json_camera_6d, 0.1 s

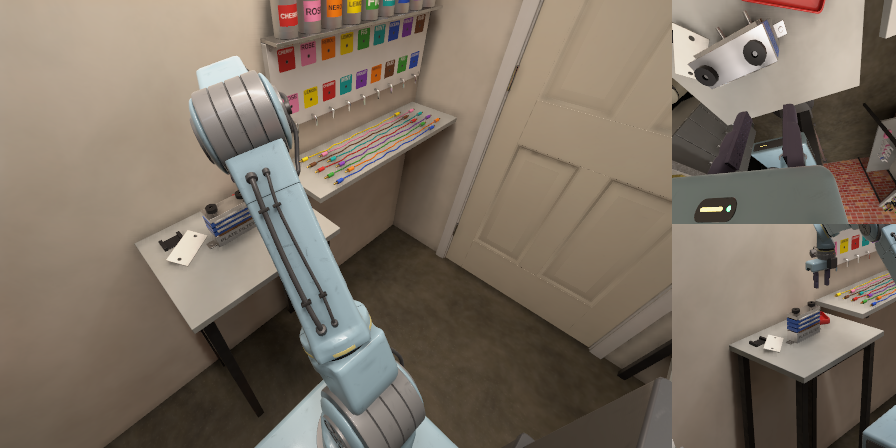R -211 -131 762, 0 73 69, 82 -39 41, 38. Base. Camera 636, 0 -72 -69
{"arm": {"position": [-0.211, -0.131, 0.762], "rotation": [-0.567, -0.565, 0.600, 0.824, -0.390, 0.411], "gripper": 0.038}, "base": [0.000, 0.000, 0.000]}

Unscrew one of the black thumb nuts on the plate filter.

{"arm": {"position": [-0.240, -0.133, 0.773], "rotation": [-0.183, -0.681, 0.709, 0.983, -0.126, 0.132], "gripper": 0.038}, "base": [0.000, 0.000, 0.000]}
